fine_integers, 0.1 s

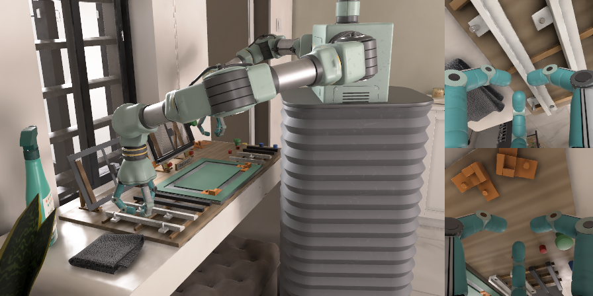R 462 -405 64, 0 1 -100, -97 -23 0, 33, tips 0 -25 133, 21 12 132, -21 12 132. L 578 318 51, 0 0 -100, -36 -93 0, 23, tips 0 20 133, 17 -10 132, -17 -10 132. Base. Camera 277 1267 504, 9 -96 -28, -100 -8 -3
46245,-40459,6383,-24626,19383,63,3264,0,-2472,13250,2106,1170,13225,-2101,1192,13203,57757,31759,5099,-30888,5679,38,2315,0,1988,13263,1694,-950,13205,-1694,-951,13205,0,0,0

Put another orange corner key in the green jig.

50594,-44522,4331,-25524,18306,13,3277,0,-2466,13250,2142,1160,13219,-2123,1171,13195,57770,31741,5077,-30890,5681,43,2337,0,1990,13265,1719,-965,13221,-1718,-966,13221,1,5,-3
